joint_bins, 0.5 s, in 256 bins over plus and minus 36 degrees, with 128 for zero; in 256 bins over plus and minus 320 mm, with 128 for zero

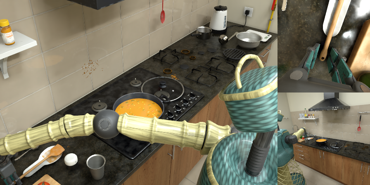R joints 97 -8 42 30 -45 -77 -43, 1002 57 16, -2 -7 -100, -95 32 0, 36. Torso joints 630. Base. Camera 162 608 1098, 29 -76 -58, -94 -35 -1

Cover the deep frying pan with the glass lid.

159 153 123 178 134 137 149 182 128 128 128 128
